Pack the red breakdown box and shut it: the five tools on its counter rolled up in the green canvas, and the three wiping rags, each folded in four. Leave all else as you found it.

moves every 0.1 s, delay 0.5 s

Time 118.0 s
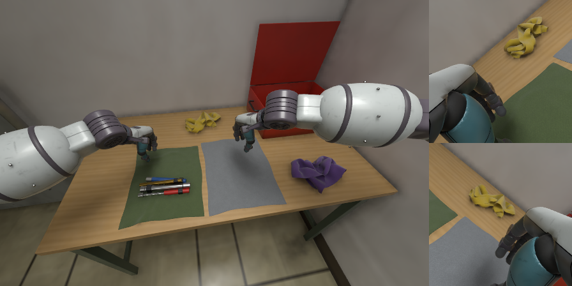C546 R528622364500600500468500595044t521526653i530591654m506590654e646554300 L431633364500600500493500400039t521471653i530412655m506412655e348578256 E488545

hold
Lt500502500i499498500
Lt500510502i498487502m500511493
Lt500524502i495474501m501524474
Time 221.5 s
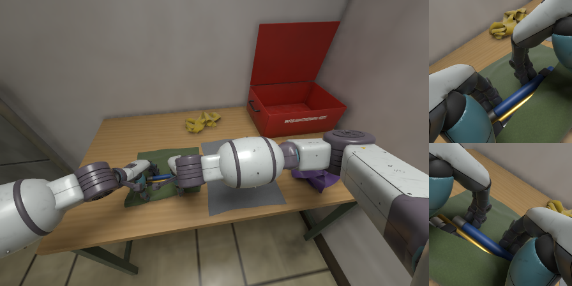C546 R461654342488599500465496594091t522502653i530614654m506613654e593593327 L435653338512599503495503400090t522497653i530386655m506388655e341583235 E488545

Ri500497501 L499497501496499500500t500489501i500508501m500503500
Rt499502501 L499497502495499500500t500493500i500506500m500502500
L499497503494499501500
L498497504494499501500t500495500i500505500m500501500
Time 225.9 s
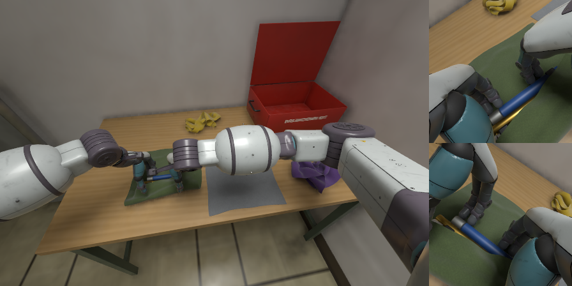C546 R461652342494599485465512593081t521508653i530610655m506609655e591588330 L433649340512595472499472404077t521490653i530392655m506393655e344579248 E488545

Li500499500m501500500
Lm500501500
Li500501500m500501500
hold
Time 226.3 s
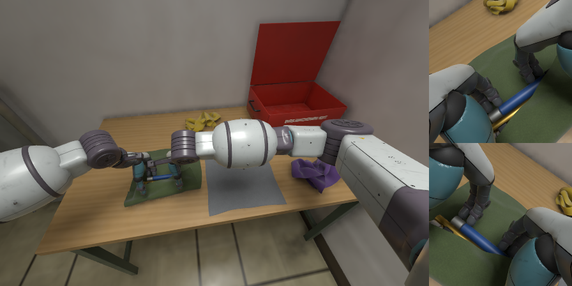C546 R461651343497597478465520592076t522510653i530608654m506607655e589587331 L433648338512595472500472404087t521495653i530388655m506387655e344579248 E488545

Ri500500501
Ri500500501
Ri499500500
Ri500500499
Rt500501500i500502499m500499500
R500496500501500500500i500499500 L500496500502500500500t500499500i500501500
R501490500503500501500e502493502 L500490501504501501500t500493501i500504501m500502500
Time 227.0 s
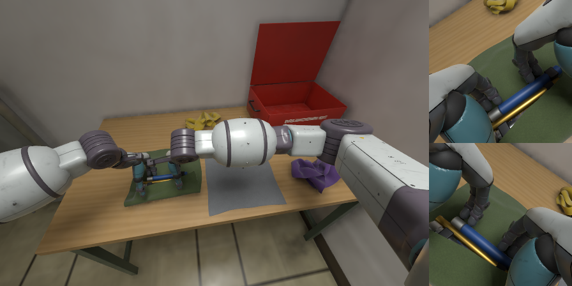C546 R461651343497597477465520591077t521509653i530607655m506607655e589587331 L433648338512595472500472404095t521500653i530384655m506384655e344579247 E488545

R501483500506501502500t500502500 L499485501508502501500t500499500i500501500
R502480501508501502500t500507500i500495500m500498500 L498483500512504501500t500497500i500504500m500505500
R504485504510501502500t500502500i500498500 L496488498514505501500i500502499m500505500
R507492507512500501500t500503500i500498500 L494494497515506502500t500497500i500504500m500505500
R511499510513500501500t500508500i500495500m500496500 L491500496515507502500t500497500i500504500m500505500
R513500514513499501500t500501500i500498500m500498500 L489501495515508503500t500497500i500505500m500505500e490494471
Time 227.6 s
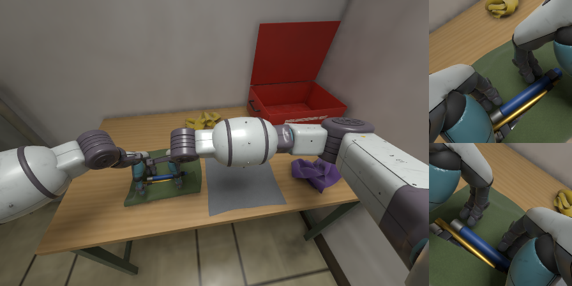C546 R461648343496598480465517592076t522510653i530606655m506606655e589586331 L433646339511596475500475403090t521496654i530386655m506385655e344578247 E488545

R515500515513499500500t500501500i500499500e516497495 L488501494514508502500t500494500i500504500m500505500e490492470
R517500515513499500500i500499500m500499500e518497494 L487501494514508502500t500497500i500505500m500505500
R518500514514498501500i500499500e520499492 L486503494514508501500t500495500i500505500m500505500
R519502512514498502500t500505500i500496500m500498500e523502489 L485504494514508500500i500505500m500505500
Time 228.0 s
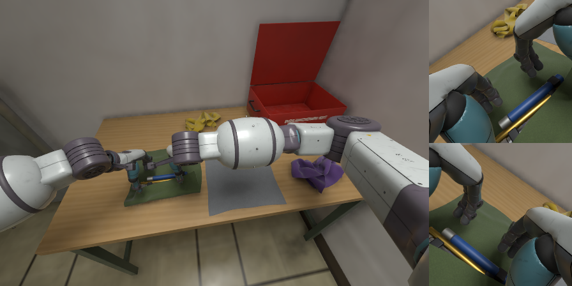C546 R463643346493600494465503594069t522514653i530603655m506604655e592584331 L431642339508599494493494400083t521495654i530390655m506391655e340576239 E488545

R517505508513498503500t500501500i500498500m500498500 L487506493514508499500t500494500i500505500m500505500
R516510505512498504500i500499500m500499500 L489510492513508498500t500497500i500505500m500504500
R512515501510498504500t500506499i500496499m500497499 L492515492511507497500t500497500
R509516500508498503500t500501500i500498500m500498500 L494515494508505497500t500497500
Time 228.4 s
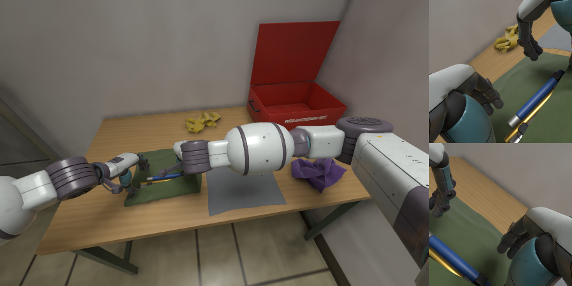C546 R469643353493599512464486592064t522517653i530600655m506602655e598584329 L426642338505599513481514403072t521490654i530396655m506397655e336574228 E488545

R505512500505499502500t500502500i500498500 L497511496505502498500t500496500
Rt500498500i500501500m500498500 Li500503500m500502500
R500501500 Lt500500499i500501500m500501500
Lt500499500
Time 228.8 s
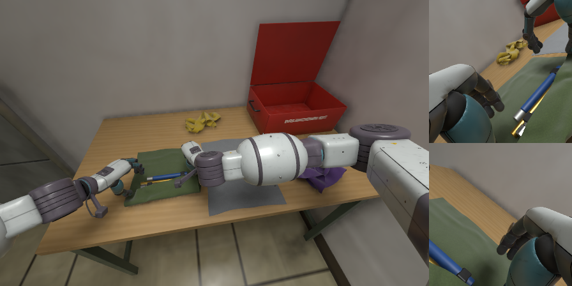C546 R475645357488595529463468587060t522518653i529598655m506600655e607585324 L422645336509595530471531410061t521485654i530402655m506403655e334572215 E488545

Li500499500m500499500
Lt500499500
R499500500 L500501500
R497501499 L500502499
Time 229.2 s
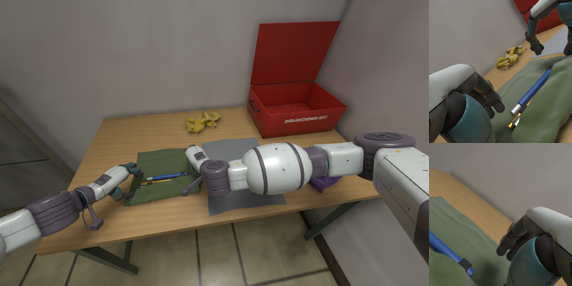C546 R477649357485593535462462585056t522521653i529596654m506597654e611589320 L421648335512593536469538413056t521481654i530405655m506404655e334573210 E488545

R495502498 L500503499
R493503497 L500504498
R493503497e493502503 L500505498
R496505497e495502502 L500505498
R499506497e498502500 L500504498
R501507496 L500504497
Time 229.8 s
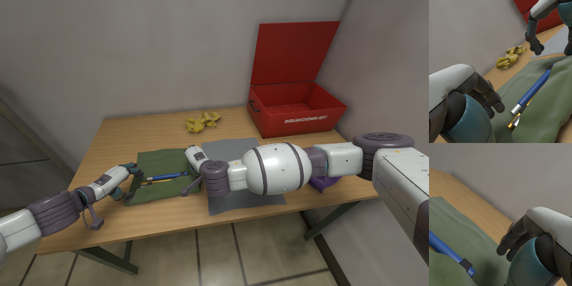C546 R477649357485593535462462585056t522520653i529596654m506597654e610590320 L421648335512593536470538413056t522480653i530404655m506404655e334574210 E488545

R502504494 L500503495500501500500
R503503489500499500500 L501502491
R505501485500498500500 L502502488500502500500
R506501483500498500500e508500496 L503501486500502500500t500504501
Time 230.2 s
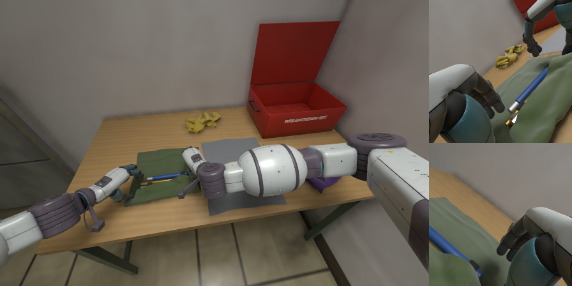C546 R474650356485593535462462585056t522520653i529596654m506597654e608591321 L421650334512593536470538413056t522480653i530404655m506404655e334574209 E488545

R506501483500498500500e507499496 L503501486500502500500t500505501
R505500482500498500500t499497500e506500496 L503501487499502500500t500506501
R504500480499498499500t499496501e506502496 L503502488499502500500
R504501478499498499500e505503496 L503502489499502500500t501506500
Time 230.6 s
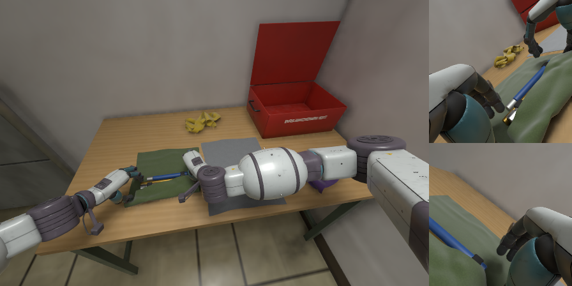C546 R475652353485593535462462584055t522521653i529596654m506597654e608592320 L421651332512593536469538413053t521477653i530404655m506404655e334574208 E488545

R503501479499498499500e504502497 L503502489499502500500t501507500
R502501483499498500500 L502502491499502500500
R502501488 L501502493t502507500
Rt499495500
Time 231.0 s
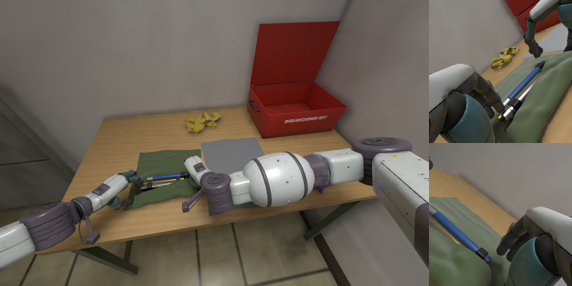C546 R477652346484592534460462583055t522521653i529596654m506597654e611593318 L422651327513593535466537414053t521478653i530404655m506404655e333572205 E488545

R501501497t499494500
Rt499493500 Lt501507501
R500501500
Rt499493500
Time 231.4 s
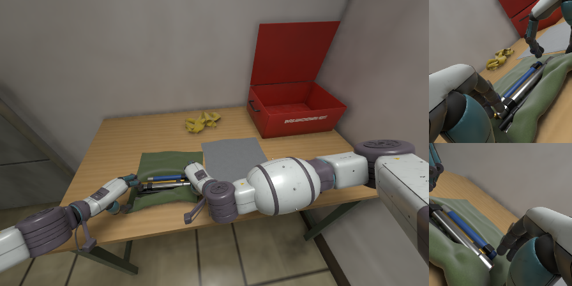C546 R478652338484593533457463582054t522522653i529596654m506597654e613594316 L423651323513593534464536414054t521479653i530404655m506404655e333570203 E488545

Rt499492500
R501501497 L500503497500501499500
R502501493499499499500 L501503494
R504501487499498499500t499492501 L501502490499502500500t502508501
R505501482499498499500e504500497 L501502488499502500500
